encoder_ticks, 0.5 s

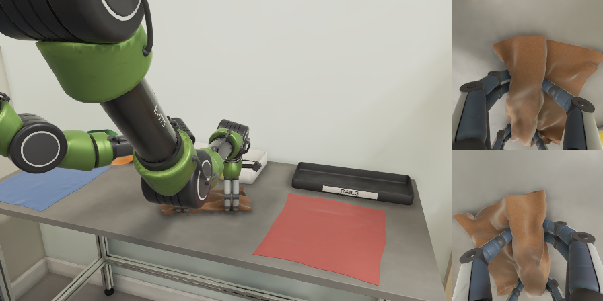R joints -2 31 59 13 -54 159, 707 -179 18, -4 -1 -100, -94 -33 4, 45, tips 0 -31 144, 12 31 146, -12 32 146. L joints -29 37 48 -31 -62 -123, 661 -47 17, -4 -2 -100, 94 33 -5, 43, tips 0 29 144, 12 -31 146, -12 -31 146. Torso joints 698. Base. Camera -219 -480 566, 88 30 -37, 32 -95 0
2023,2397,2719,2195,1436,3854,45,0,-31,144,12,31,146,-12,32,146,1720,2469,2595,1698,1348,652,43,0,29,144,12,-31,146,-12,-31,146,698,0,0,2048

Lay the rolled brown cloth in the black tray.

2023,2396,2722,2194,1434,3855,30,0,-1,133,12,6,139,-12,6,139,1720,2466,2603,1698,1344,650,28,0,0,133,12,-6,138,-12,-5,138,706,0,0,2048
